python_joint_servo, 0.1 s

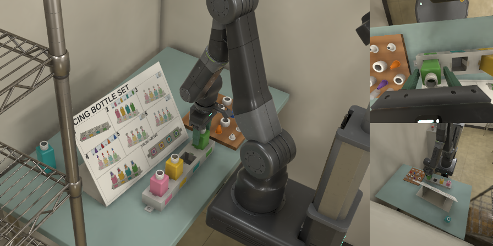R joints 15 34 122 0 25 -14, 336 -141 82, 0 0 -100, 1 100 0, 62. Torso joints 487. Base. Camera -210 1024 1242, 35 -67 -65, -86 -51 6
arm.servo_j([0.259, 0.586, 2.124, -0.001, 0.430, -0.245])
arm.gripper.move(0.062)
torso.move(0.487)
base.move(0.000, 0.000, 0.000)

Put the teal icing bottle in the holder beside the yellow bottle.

arm.servo_j([0.260, 0.571, 2.122, 0.000, 0.447, -0.246])
